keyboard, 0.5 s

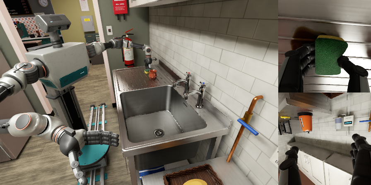R -142 383 268, 89 17 -43, 44 0 90, 126, tips 0 -76 145, 23 74 147, 0 74 147, -23 74 147. L 77 586 1494, 0 100 0, 21 0 -98, 40, tips 0 34 145, 23 -23 147, 0 -23 147, -23 -23 147. Base. Camera 886, -3 51 86, 100 6 0

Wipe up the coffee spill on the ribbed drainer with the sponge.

L> f2 s1 x13 thumb 0 -3 0 index 0 2 0 middle 0 2 0 ring 0 2 0
